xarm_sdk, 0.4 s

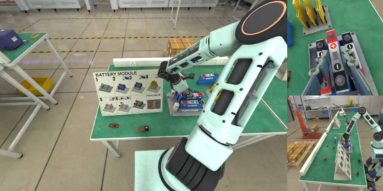R 429 -196 942, 0 -72 -70, -100 1 -1, 26. Base. Camera -4 131 1487, 62 -3 -78, -4 -100 0
arm.set_servo_cartesian([428.5, -195.7, 942.4, -179.6, -45.9, -90.9])
arm.set_gripper_position(162)
base.move(0.0, 0.0, 0.0)

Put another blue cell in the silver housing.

arm.set_servo_cartesian([428.2, -194.9, 917.2, -179.5, -45.9, -91.0])
arm.set_gripper_position(102)
base.move(0.0, -0.2, 0.0)
